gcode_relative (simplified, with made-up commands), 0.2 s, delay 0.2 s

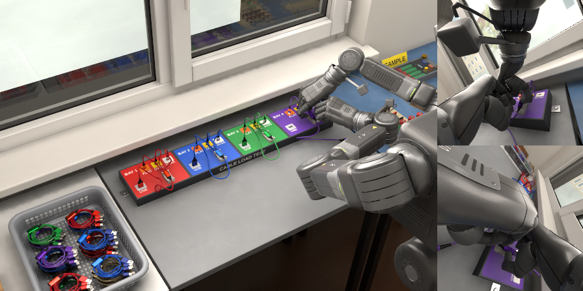R 588 -73 45, 19 -1 -98, 8 100 1, 11, tips 17 28 107, 18 66 108, 6 44 74, -10 40 66, -21 39 60. L 549 -80 75, 68 15 -72, -61 -42 -67, 0, tips 21 -44 80, 18 -48 124, 6 -43 75, -10 -40 66, -22 -39 59. Base. Camera -462 888 1160, 64 -38 -67, -51 -86 0

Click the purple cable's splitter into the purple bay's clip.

T1 G91 G1 X0.1 Y-2.8 Z-1.1 A0.0 B0.0 C0.0 S3.7
T1 M100 (thumb) 0.0 2.5 0.0
T1 M100 (index) 0.0 -2.5 0.0
